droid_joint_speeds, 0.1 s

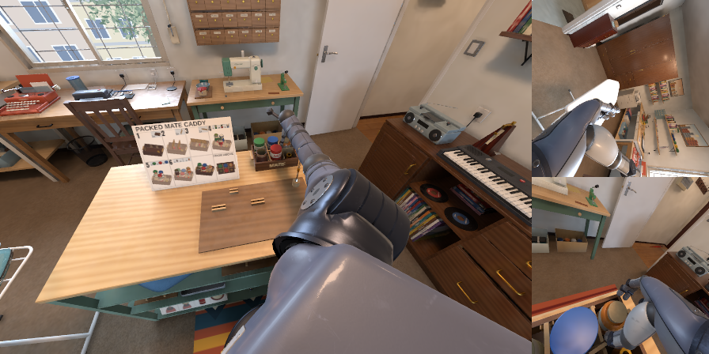R joints 25 51 17 48 8 -64 61, 445 -801 98, 18 0 -98, -5 -100 -1, 65, tips 15 6 124, 24 87 126, 7 86 125, -10 40 66, -22 40 58. L joints 47 39 -7 132 8 -97 148, 556 336 573, 96 -23 17, -28 -86 42, 96, tips 15 12 123, 21 -106 124, 4 -106 125, -13 -107 122, -28 -104 102. Torso joints 780. Base. Head -57 47. Camera 94 -67 675, 37 -56 -74, -83 -55 0

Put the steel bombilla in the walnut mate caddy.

[-0.45, 0.07, 0.30, 0.78, 0.14, -0.54, 0.05, 0.32, 0.000, 0.000, 0.000, 0.000, 0.000, 0.000, 0.000, 0.000, 0.000, 0.000, 0.000, 0.000, 0.000, 0.000, 0.000, 0.01, 0.00, -0.01, 0.00, 0.00, -0.01, 0.00, 0.00, 0.000, 0.000, 0.000, 0.000, 0.000, 0.000, 0.000, 0.000, 0.000, 0.000, 0.000, 0.000, 0.000, 0.000, 0.000, -0.001, 0.000, 0.000, 0.00, 0.00, 0.00]
